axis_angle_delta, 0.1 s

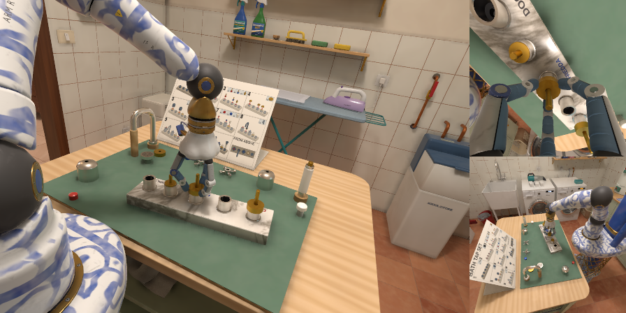R 417 -62 84, -1 0 -100, 56 -83 0, 33, tips 0 -24 145, 23 14 145, -20 12 146. Base. Camera -48 -334 440, 84 33 -44, 42 -90 13

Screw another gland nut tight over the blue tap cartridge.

position: 0.1 0.2 -0.1; rotation: -0.01 -0.02 -1.00 29.1; gripper: 1.9; thumb: 0.0 1.4 -0.5; index: -1.8 -1.1 -0.9; middle: 1.8 -1.1 -0.9
base: 0.0 0.0 0.0
